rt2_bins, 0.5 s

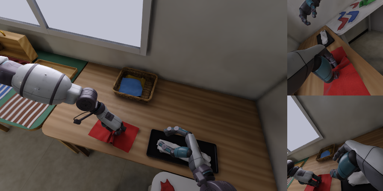R 679 -219 200, 3 86 -52, 100 -3 0, 37, tips 21 29 153, 30 86 155, 6 87 154. L 652 43 20, 0 1 -100, -15 99 1, 17, tips 22 -39 152, 29 -75 154, 6 -78 154. Base. Camera 447 -191 777, 54 22 -81, 46 -89 7

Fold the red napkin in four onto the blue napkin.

0 128 128 128 128 128 128 176 128 128 128 128 128 128 128 128 128 128 128 129 128 128 128 233 129 121 126 128 132 127 128 131 128 128 128 128
